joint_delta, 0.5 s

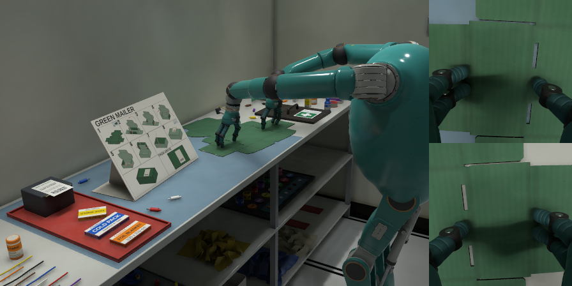R joints 87 45 -88 68 -97 64 -37, 616 -210 21, 22 -4 -98, -14 -99 1, 74, tips 0 -46 146, 12 45 147, -12 46 146. L joints 90 21 -85 37 -91 65 -63, 660 88 21, 21 -2 -98, -14 -99 -1, 73, tips 0 46 146, 12 -44 147, -12 -44 147. Torso joints 478. Base. Camera -391 1674 709, 54 -77 -34, -82 -56 -4

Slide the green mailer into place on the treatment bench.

R499537493642460488582499t500500500i500501500m500498502 L487674467830443479717503t500500500i500499500m500495501 T499 B500500500
